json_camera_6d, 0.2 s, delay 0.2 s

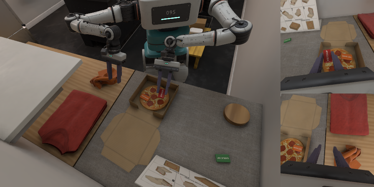R -148 -84 870, -7 79 61, -86 -36 36, 52. L 119 -10 820, -15 97 20, -94 -20 28, 34. Base. Camera 770, -11 -58 -81
{"right": {"position": [-0.148, -0.084, 0.870], "rotation": [-0.504, 0.499, -0.705, -0.861, -0.358, 0.363], "gripper": 0.052}, "left": {"position": [0.119, -0.010, 0.820], "rotation": [-0.306, 0.146, -0.941, -0.941, -0.198, 0.276], "gripper": 0.034}, "base": [0.000, 0.000, 0.000]}

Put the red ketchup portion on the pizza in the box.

{"right": {"position": [-0.148, -0.084, 0.870], "rotation": [-0.504, 0.499, -0.705, -0.861, -0.357, 0.363], "gripper": 0.052}, "left": {"position": [0.101, -0.043, 0.882], "rotation": [-0.338, 0.142, -0.930, -0.923, -0.244, 0.298], "gripper": 0.030}, "base": [0.000, 0.000, 0.000]}
